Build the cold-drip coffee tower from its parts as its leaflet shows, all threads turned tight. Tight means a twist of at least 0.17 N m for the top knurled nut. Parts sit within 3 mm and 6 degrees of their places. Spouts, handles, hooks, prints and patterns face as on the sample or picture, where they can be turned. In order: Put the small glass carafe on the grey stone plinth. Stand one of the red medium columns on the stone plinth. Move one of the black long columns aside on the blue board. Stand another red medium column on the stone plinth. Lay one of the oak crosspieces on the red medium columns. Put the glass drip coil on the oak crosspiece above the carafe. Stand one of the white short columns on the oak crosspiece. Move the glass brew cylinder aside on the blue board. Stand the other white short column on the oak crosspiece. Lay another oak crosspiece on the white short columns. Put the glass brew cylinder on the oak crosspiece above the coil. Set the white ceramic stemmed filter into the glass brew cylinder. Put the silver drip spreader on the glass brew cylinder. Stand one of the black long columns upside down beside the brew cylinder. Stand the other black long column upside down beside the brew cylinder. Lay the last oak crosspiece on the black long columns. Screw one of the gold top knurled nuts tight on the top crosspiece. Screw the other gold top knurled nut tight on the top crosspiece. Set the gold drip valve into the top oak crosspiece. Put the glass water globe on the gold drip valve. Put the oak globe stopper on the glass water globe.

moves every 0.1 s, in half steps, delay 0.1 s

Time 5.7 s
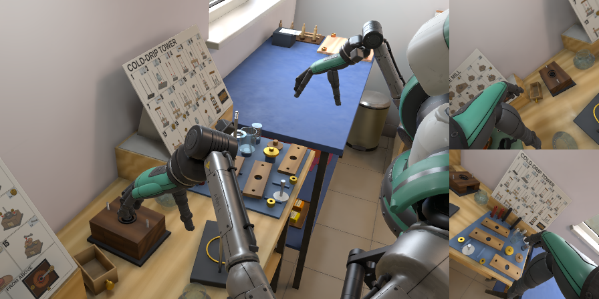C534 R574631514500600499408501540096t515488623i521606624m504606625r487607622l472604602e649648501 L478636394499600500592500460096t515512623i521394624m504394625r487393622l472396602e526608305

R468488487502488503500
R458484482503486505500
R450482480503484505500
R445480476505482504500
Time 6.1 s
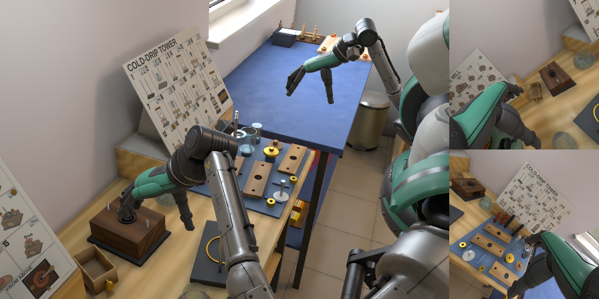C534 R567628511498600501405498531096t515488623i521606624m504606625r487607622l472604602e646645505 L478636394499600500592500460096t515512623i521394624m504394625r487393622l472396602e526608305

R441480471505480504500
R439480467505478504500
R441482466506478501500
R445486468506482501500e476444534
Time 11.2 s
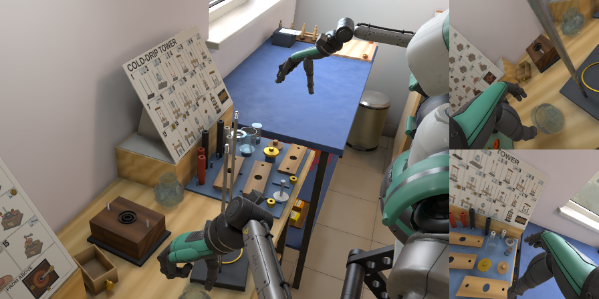C534 R564637547489598486422500562096t515488623i521606624m504606625r487607622l472604602e669594511 L493669385495599488592500460065t515493624i524412625m506413625r490460566l479461560e535613296

L503516501
L500506500
hold
hold
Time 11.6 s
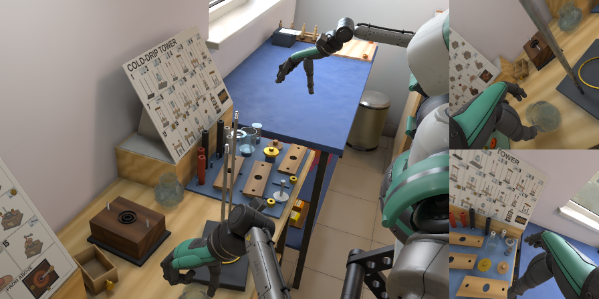C534 R564637547489598486422500562096t515488623i521606624m504606625r487607622l472604602e669594511 L493673384494599487592500460065t515493624i524412626m506413625r490460566l479461560e535615297

hold
L500502500
L503506501
L504514500
L504522500
L504528500
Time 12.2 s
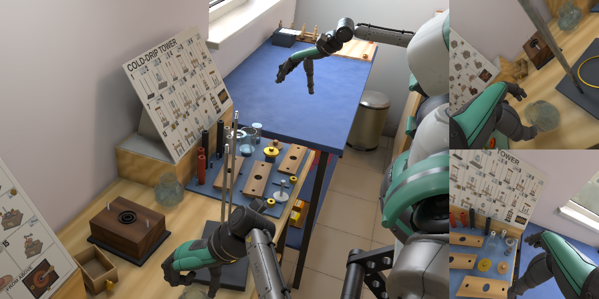C534 R564637547489598486422500562096t515488623i521606624m504606625r487607622l472604602e669594511 L494674385494599487592500460065t515493624i524412626m506413625r490460566l479461560e535615297

L503526501
L500518500
hold
L500502500
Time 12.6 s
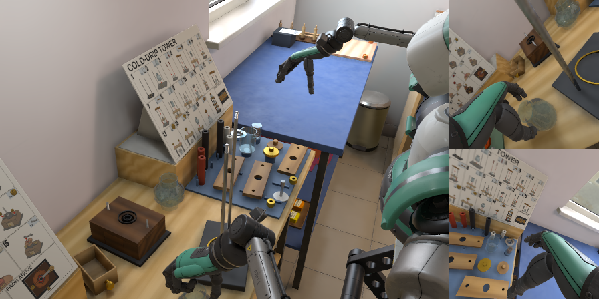C534 R564637547489598486422500562096t515488623i521606624m504606625r487607622l472604602e669594511 L494679385495599487592500460065t515493624i524412626m506413625r490460566l479461560e535617297

hold
hold
L500500500t500495500i500504500m500505500
L500502500
Lt500495500i500504500m500505500
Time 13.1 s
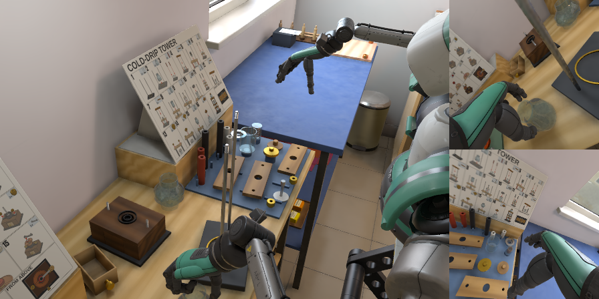C534 R564637547489598486422500562096t515488623i521606624m504606625r487607622l472604602e669594511 L494679385494599487592500460061t515491624i524415626m506415625r490460566l479461560e535617297

L502502499t500496500i500505500m500505500
Lt500496500i500505500m500505500
Lt500496500i500505500m500505500
Lt500496500i500505500m500505500
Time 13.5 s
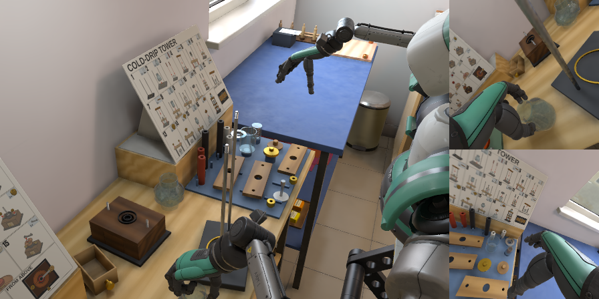C534 R564637547489598486422500562096t515488623i521606624m504606625r487607622l472604602e669594511 L494680384494599487592500460050t515486624i524420626m506422625r490460566l479461560e535617297

Lt500496500i500505500m500505500
Lt500496500i500505500m500502500
Lt499500500i500501500
L500500500t500494499i500503499m500503499r500500499l500500499
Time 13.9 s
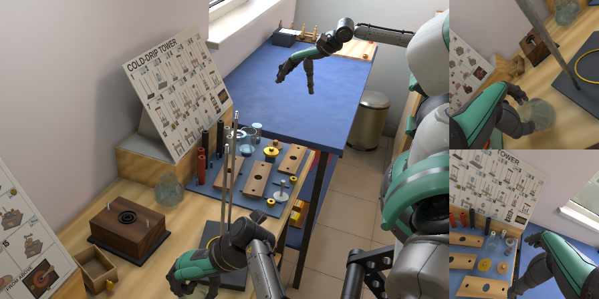C534 R564637547489598486422500562096t515488623i521606624m504606625r487607622l472604602e669594511 L494680384494599487592500460043t515483625i524425626m506425626r490460566l479461560e535617297

Lt501487498i499506499m500507498r500500497l500500497
Lt501482497i499508499m500509498l501500497
Li499508499m500508498r500500497
Lt501482497i499509499m500509498r500500497l501499498
Li499509498r500500497l501500498
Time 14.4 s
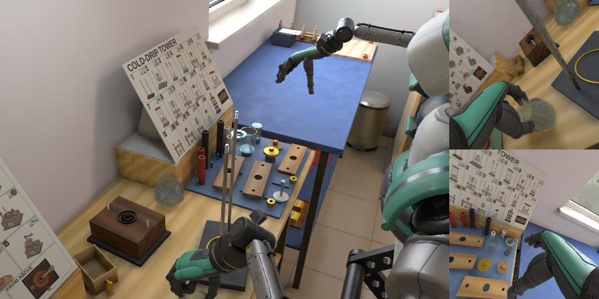C534 R564637547489598486422500562096t515488623i521606624m504606625r487607622l472604602e669594511 L494680384495599487592500460041t515482624i524426625m506426625r490460563l479461557e535617297

Lr500500497l500500498
Lt502482496r500500497l500500498
L500494500
L500488500r500499497l500499498
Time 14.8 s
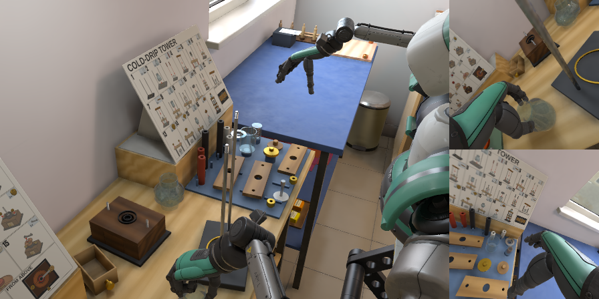C534 R564637547489598486422500562096t515488623i521606624m504606625r487607622l472604602e669594511 L494680384495599487592500460040t515482624i524426625m506427625r490460559l479460554e535617297

L498476501
L498462504e495486503
L496444512r499499499l500499499e488482507
L492430521
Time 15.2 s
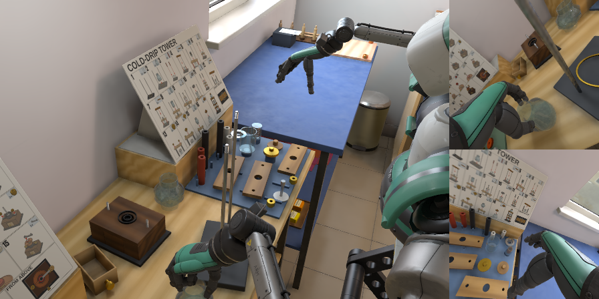C534 R564637547489598486422500562096t515488623i521606624m504606625r487607622l472604602e669594511 L494674385495599487592500460040t515481624i524426625m506426625r490459557l479459552e535616297

L491416534
L486406542r500498499
L485400547
L484400550
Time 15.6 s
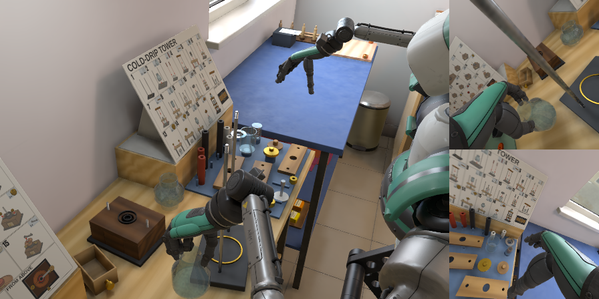C534 R564637547489598486422500562096t515488623i521606624m504606625r487607622l472604602e669594511 L492657392494599488592500460040t515481624i524426625m506426626r490457556l478458551e530614302

L482400551
L484402553e455478568
L488408557500498500500
L497420563498496501500
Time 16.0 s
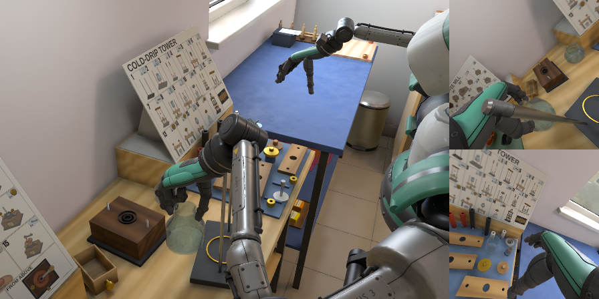C534 R564637547489598486422500562096t515488623i521606624m504606625r487607622l472604602e669594511 L488637403495599487592500460040t515481624i524426625m506426626r490457556l478458551e521611314

L510444572498494501500
L520470582500494500500
L533502583500494500500
L544530578501494502500e488508576
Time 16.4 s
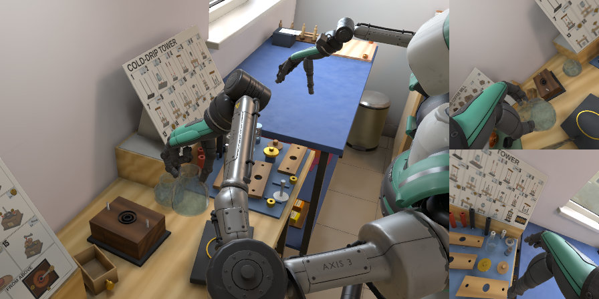C534 R564637547489598486422500562096t515488623i521606624m504606625r487607622l472604602e669594511 L491627418496599487593499464040t515481624i524426625m506426626r490457556l478458551e513608333

L549554564501496502500e496518561
L551568548e502528544
L552580526e505538523
L552588508e508542505
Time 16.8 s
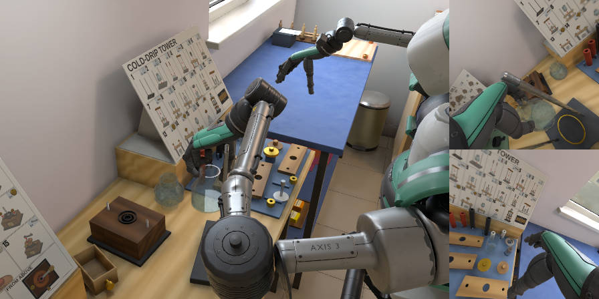C534 R564637547489598486422500562096t515488623i521606624m504606625r487607622l472604602e669594511 L501639431495599486594500466040t516481624i524426625m506426626r490457556l478458551e512611346

L551594491500498500500e511546491
L549592484e513544487
L538586486e512538485
L526578489
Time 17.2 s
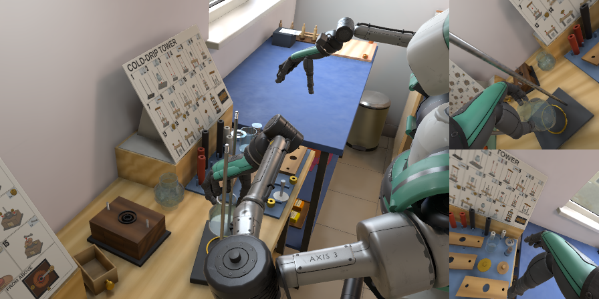C534 R564637547489598486422500562096t515488623i521606624m504606625r487607622l472604602e669594511 L511658429495599486594500467040t516481624i524426625m506426626r490457556l478458551e514620346

L506558494
L492542498
L486526500
L488516500
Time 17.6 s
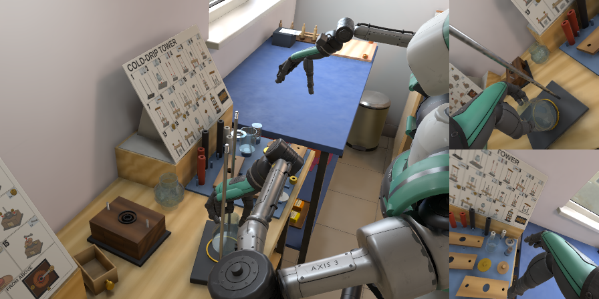C534 R564637547489598486422500562096t515488623i521606624m504606625r487607622l472604602e669594511 L512670428495599486594500467040t516481624i524426625m506426626r490457556l478458551e516626344

L491506501
hold
L500498500
hold
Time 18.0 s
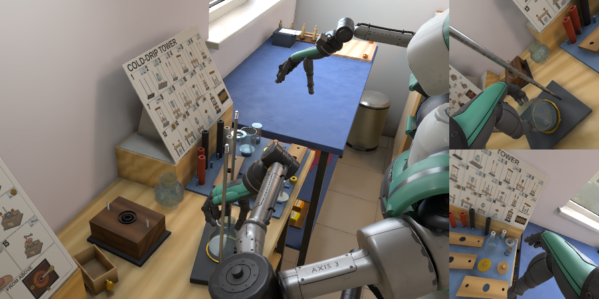C534 R564637547489598486422500562096t515488623i521606624m504606625r487607622l472604602e669594511 L510672428495599486594500467040t516481624i524426625m506426626r490457556l478458551e516626343

hold
L500500500
hold
L500504500
L500508500498500501500
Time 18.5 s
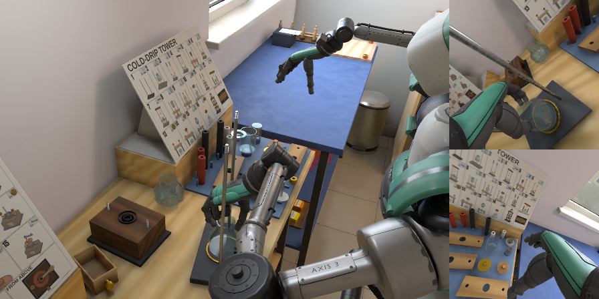C534 R564637547489598486422500562096t515488623i521606624m504606625r487607622l472604602e669594511 L510672428495599486594500467040t516481624i524426625m506426626r490457556l478458551e516626343

L500510500
L500510500
L500510500
L500508500
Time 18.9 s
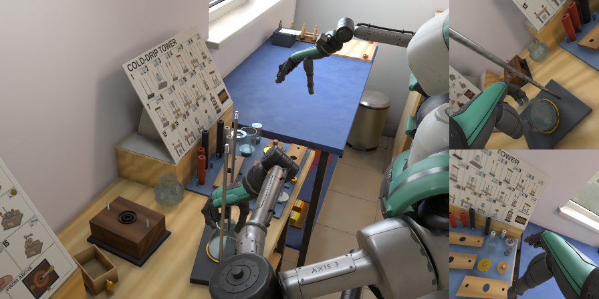C534 R564637547489598486422500562096t515488623i521606624m504606625r487607622l472604602e669594511 L510674428495599486594500467040t516481624i524426625m506426626r490457556l478458551e516627344

hold
L500498500
hold
hold
hold
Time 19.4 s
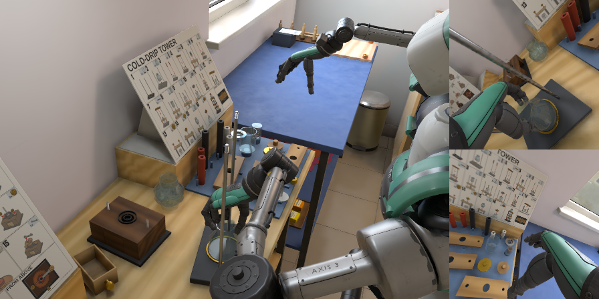C534 R564637547489598486422500562096t515488623i521606624m504606625r487607622l472604602e669594511 L510675429495599486594500467041t516482624i524426625m506426626r490457556l478458551e517628344

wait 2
Lt501483497
Lt501492499i499504500m500504499
Lt500501500i500499500m500499500
L502496499
Lt500501500i500498500m500498500
L500492500t500502500i500498500m500498500
L500486500t500503500i500497500m500497500
L504478500t500508500i500492500m500491500r500500503l500501503
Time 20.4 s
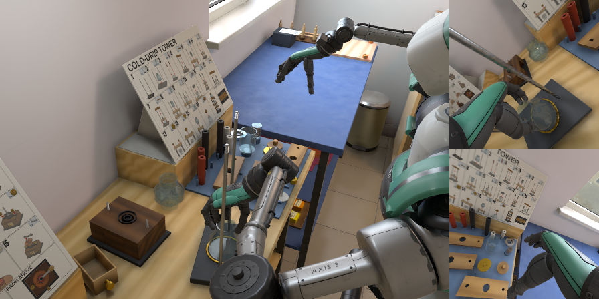C534 R564637547489598486422500562096t515488623i521606624m504606625r487607622l472604602e669594511 L510674428495599486594500467045t516484624i524423625m506424626r490457556l478458551e517627344

L513470499t500509500i500491500m500490500r500503506
L532468494r500501504l501503504
L551472491r500502505l501502503
L560480491t500501500r500501505l501501503
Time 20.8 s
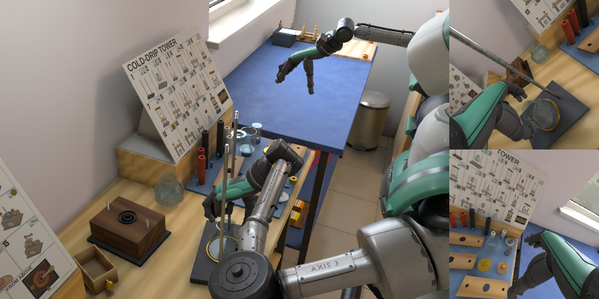C534 R564637547489598486422500562096t515488623i521606624m504606625r487607622l472604602e669594511 L513669428495599486594500467064t515493624i524414625m506414626r490459561l478460555e516626344

L559486492r500501503
L541494493r500500502l500500502
L521498496
Lr500500501l500500502
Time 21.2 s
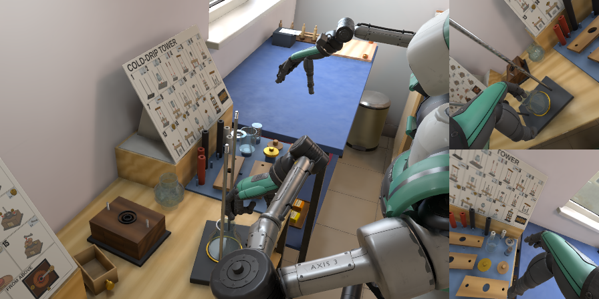C534 R564637547489598486422500562096t515488623i521606624m504606625r487607622l472604602e669594511 L524666426494599486594501467065t515494624i524414625m506413626r490460565l479461558e517628347

hold
hold
Rm500499500
Ri498500500m500485500r500492501l500499501
Ri496500500m500453485r500462496l502480507
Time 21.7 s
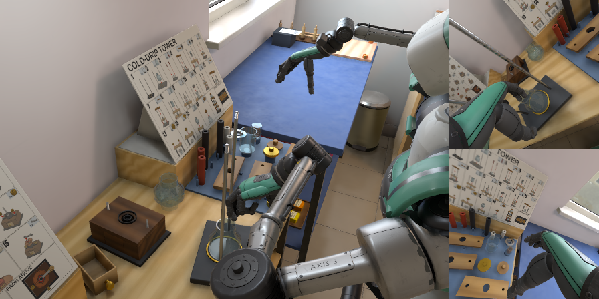C534 R564637547489598486422500562096t515488623i521606624m504605625r487606622l472604602e669594511 L525666426495599486594500467065t515494624i524414625m506413626r490460566l479461560e517628347

Ri495500500m501445465r502438471l505448498
Rm502460454r502448450l507438471
Ri498500500m502484465r503476452l505461452
Rr501496474l502488464
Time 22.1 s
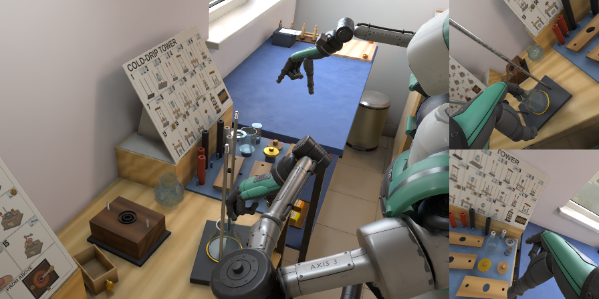C534 R564637547489598486422500562072t515488623i516604624m505546584r490541582l478542588e669594511 L525666426495599486594500467065t515494624i524414625m506413626r490460566l479461560e517628347

Rl500501484
Rr500500498
R495500496t500505501i500495501r500500499l500500497 L500494500500502500500
R487504491t500511502i500489502 L497484499500504500500e493486497
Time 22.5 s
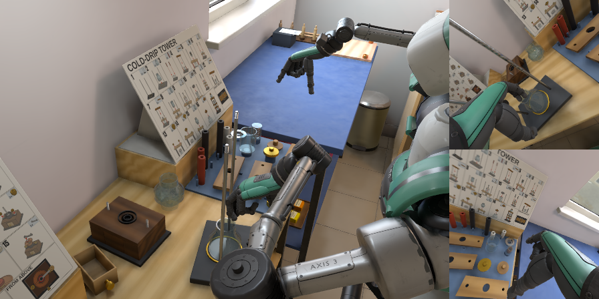C534 R564637547489598486422500562072t515488623i515605624m506544574r490540567l478539561e669594511 L525666426495599486594500467065t515494624i524414625m506413626r490460566l479461560e517628347

R474512481498500501500t500512501i500488501 L493464500500512500500e490476492
R454520468497502502500t500512500i500487500 L488442503502520499500e488466484
R436526455495502503500t500510500i500489500 L482420504502526496500
R421532446496502505500t500511500i500488500 L479404504502532496500
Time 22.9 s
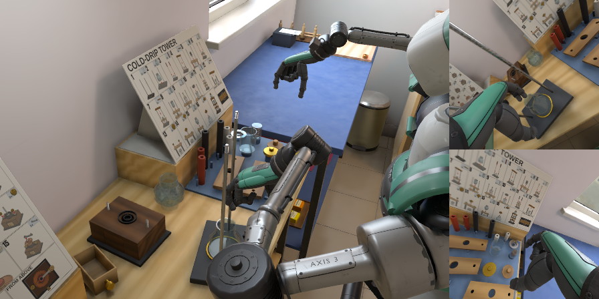C534 R557640542488598485422500563048t515503625i515589625m506544574r490540566l478539560e666595513 L523657427494599487590500457065t515494624i524414625m506413626r490460566l479461560e515624346

R413534441494502506500t500512500i500488500 L476394503502536496500
R411536438494504506500t500510500i500488500 L476390503502538496500
R411536438493504504500t500509500i500490500 L475390497502538496500
R411536438493502504500t500509500i500495500 L472394489502538496500e497454464
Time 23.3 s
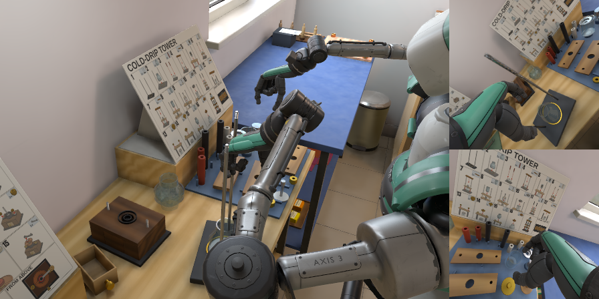C534 R539647530485597481423500564028t515516625i515574626m506544574r490540566l478539560e653598519 L519635427493599489576498436065t515494624i524414625m506413626r490460566l479461560e513615341

R411536438494502506500t500502499i500495499 L471402476502538496500
R412536439494504506500t501516496i502481495m500500498r500500498l501501498 L468410464502538496500
R413536436494504506500t500503500i500499500m499500500r500500499l501500500 L462426451501538494500
R411536438496504505500t501511498i501492498m500500499r500500499l500500499e410528500 L453446440504538495500
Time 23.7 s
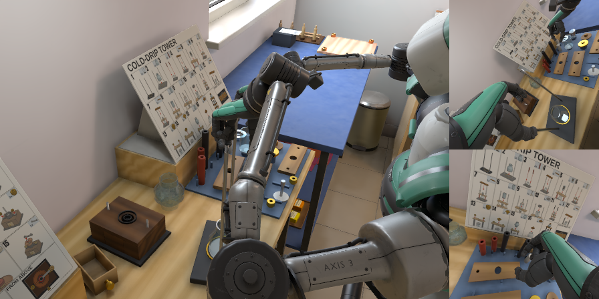C534 R521655517481595477425501566009t516528623i517560623m506544573r490540565l479539559e636605523 L512615422493600493556498417065t515494624i524414625m506413626r490460566l479461560e513607333

R412536439496504505500t499495501i498510502m500500501r500500501l500500501e411526494 L445472431504538495500
R415534440494504506500e414528488 L436498424502540496500
R424536446t499494502e423530482 L430514419502540496500
R436536455496502505500e436528481 L427522418502538496500
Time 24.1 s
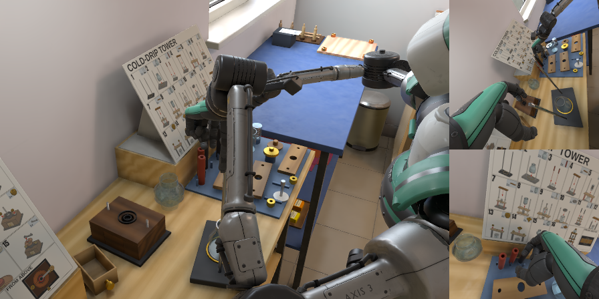C534 R502662504478594474426501568015t515526624i515568625m506544574r490540566l479539559e617611522 L501611408495600496531498405065t515494624i524414625m506413626r490460566l479461560e518607318

R454532468e454520484 L427526418501538497500
R475528483 L427528418501538497500
R489518493 L428524420501538497500
L432524422501536497500
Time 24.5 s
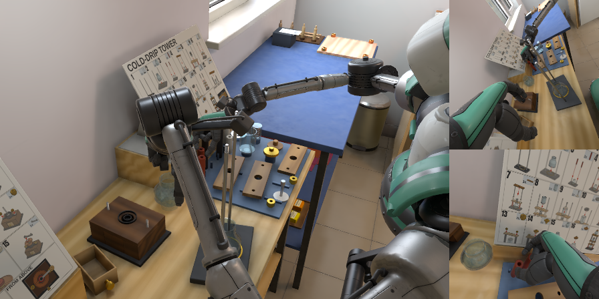C534 R494669498476593473427501568017t515524625i515569625m506544574r490540566l479539560e606615519 L485616390498600499504499400065t515494624i524414625m506413626r490460566l479461560e524610308

R500502500498500501500 L441522433501532497500
L454518449501526497500
L470510467500518500500
L484504482
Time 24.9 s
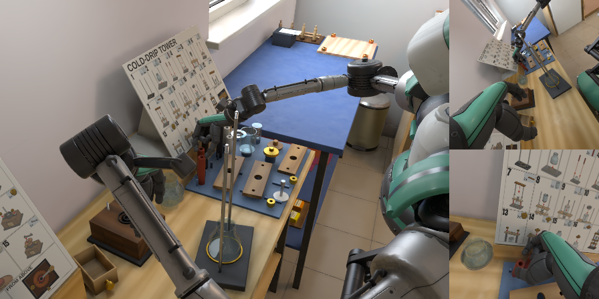C534 R494669498476593472427501568017t515524625i515569625m506544574r490540566l479539560e606616518 L474620378500600500483500401065t515494624i524414625m506413626r490460566l479461560e524611309

L496500493498504501500
L499500498
hold
hold
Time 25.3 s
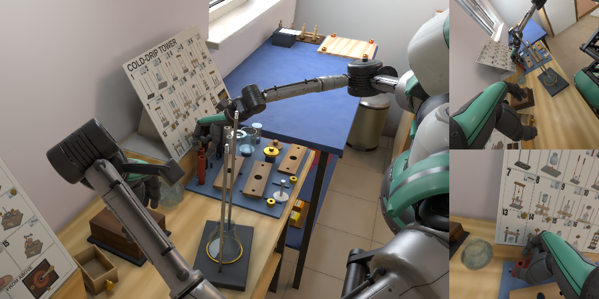C534 R494669498476593472427501568017t515524625i515569625m506544574r490540566l479539560e606616518 L473621376499600500480500402065t515494624i524414625m506413626r490460566l479461560e523611310

hold
R500502500
R500506500
R500514500500502500500
R502520499
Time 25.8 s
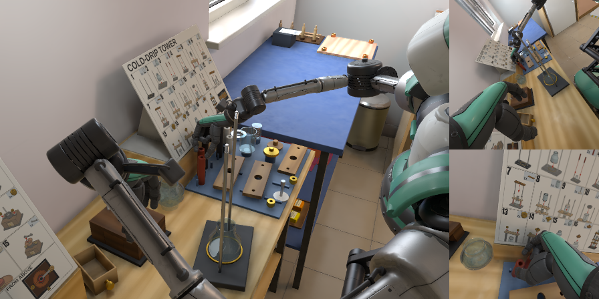C534 R494670498476593472427501568017t515524625i515569625m506544574r490540566l479539560e606616518 L473621376499600500480500402065t515494624i524414625m506413626r490460566l479461560e523611310

R502524499
R502522499
R500516500
hold
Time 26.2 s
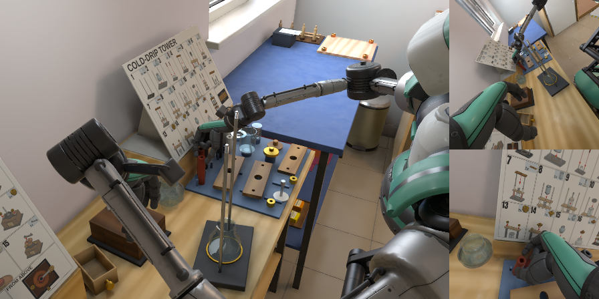C534 R494675498475593472427501569017t515524625i515569625m506544574r490540566l479539560e606618518 L473621376499600500480500402065t515494624i524414625m506413626r490460566l479461560e523611310

hold
hold
R501502502t500507499i500496500
hold
Rt500506500i500495500
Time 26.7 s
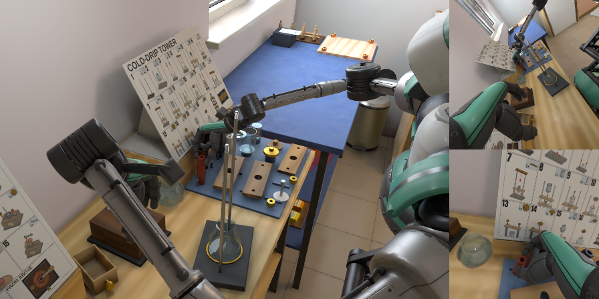C534 R494676498475593472427501569013t515528624i515568625m506544574r490540566l479539560e606618518 L473621376499600500480500402065t515494624i524414625m506413626r490460566l479461560e523611310

R500500500t500503500i500495500
Rt500503500i500495500
R502502499t500501500i500499500
Rt501507498i501495498m500500499r500500499l500500499
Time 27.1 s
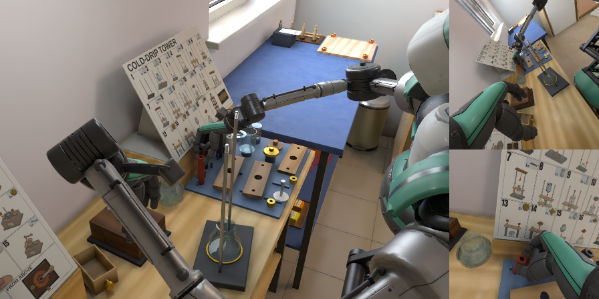C534 R494676498475593472427501569008t515531625i515564626m506544574r490540566l479539560e606618518 L473621376499600500480500402065t515494624i524414625m506413626r490460566l479461560e523611310

Rt501512496i502490496m500500497r500500497l501500497
Rt501514496i502487496
Rt501513496m500500497r500500497l501501497
R500498500i502487496m500500497r500500497
